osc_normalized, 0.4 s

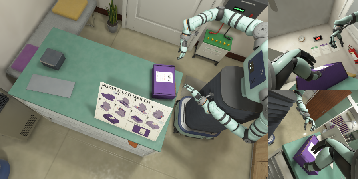R 475 -138 1043, 14 5 -99, -7 100 4, 40, tips 13 13 105, 18 65 105, 4 66 106. L 390 56 972, 62 -65 -44, -61 -6 -79, 29, tips 12 -19 104, 18 -60 105, 3 -61 105. Base. Camera 751 610 2101, -1 -39 -92, -99 -15 8

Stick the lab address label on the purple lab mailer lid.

done
